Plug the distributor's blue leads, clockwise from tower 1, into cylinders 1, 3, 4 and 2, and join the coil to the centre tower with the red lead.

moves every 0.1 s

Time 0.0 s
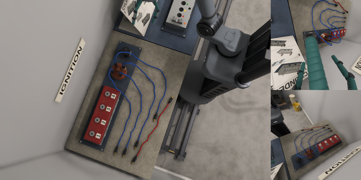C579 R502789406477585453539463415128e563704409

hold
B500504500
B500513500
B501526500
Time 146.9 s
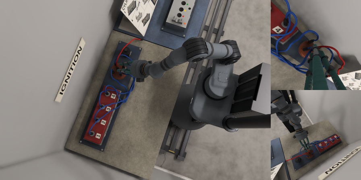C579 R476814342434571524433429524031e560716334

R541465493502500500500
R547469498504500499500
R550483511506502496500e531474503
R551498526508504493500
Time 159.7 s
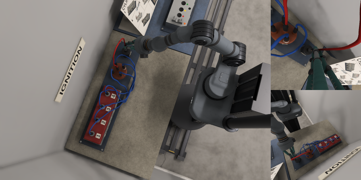C579 R482815377440575527430434527013e566716352

hold
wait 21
Re497497501
Re493494502
R499500501e490492503
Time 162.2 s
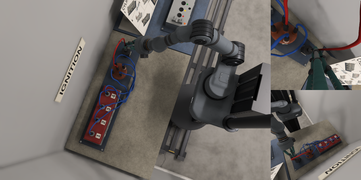C579 R482815377440575527430434527013e565715352

R499501500e490494502
R499503500e496499500
R500505500499500500500e499505501
R500505499e500505501
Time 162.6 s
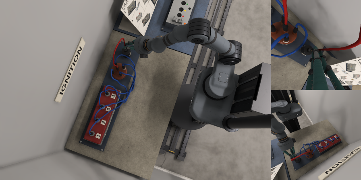C579 R482816377440575527430434527013e562714353

R500506500499500501500e500505501
R499506500e500506500
R500506499e499504500
R501505500e499505500
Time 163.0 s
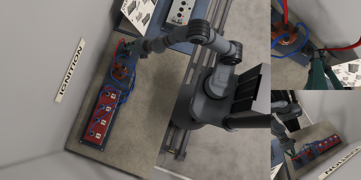C579 R482819377439575526430434528013e562717353

R500505501
R500505500
R500506499
R500508499
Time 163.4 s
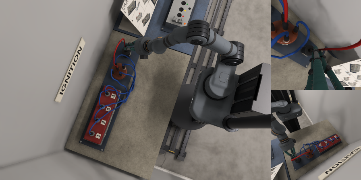C579 R482820377439575526431433528013e562719353

R500509499
R500510499
R501510499
R502512499
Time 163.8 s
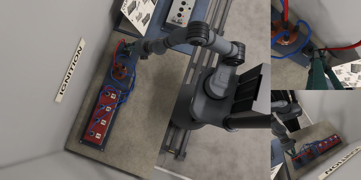C579 R482822377438574526432432528013e562720353

R502514499
R502516499
R502517499
R502517499
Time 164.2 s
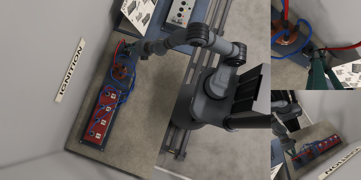C579 R482823377437573527433431528013e562722353

R503518498
R503521498
R504523498498499495500
R504526498
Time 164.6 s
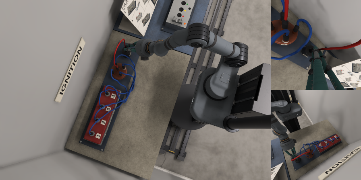C579 R482823377435571527434430527013e562723352

R504528497
R497503501500500499500
hold
hold
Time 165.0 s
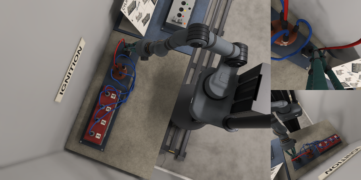C579 R481823377435571528434430527013e563723352

R498503501
hold
hold
R498500501
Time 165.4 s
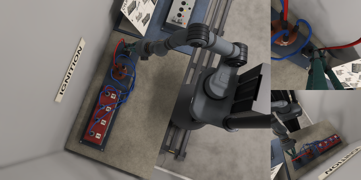C579 R481823377435571528434430527013e563723352

R498497501
hold
R498497500500500501500
hold
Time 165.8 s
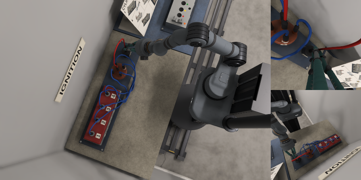C579 R481823377436572527433431528013e563722352

hold
hold
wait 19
R498496500500500501538
R500494500
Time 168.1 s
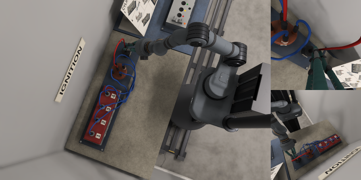C579 R481822377436572527434430528018e563722352

R506491497
R513487494
R520479492
R525472490
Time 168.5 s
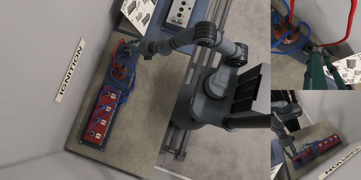C579 R486816375435571527434430528046e569716350

R529465488
R530459488
R528458489
R524461491
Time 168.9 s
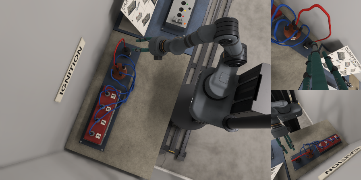C579 R499799369435571527434430528051e585702347

R517470493
R512480495
R506491497
hold
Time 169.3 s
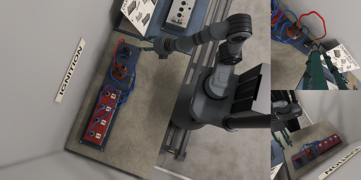C579 R505789367435571527434430528051e594695346

hold
hold
hold
hold
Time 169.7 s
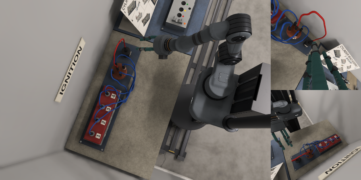C579 R504789367436572527434430528051e594695346

hold
hold
hold
hold
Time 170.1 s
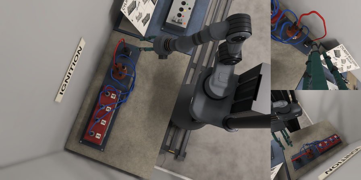C579 R504789367436572527434430528051e594695346

done
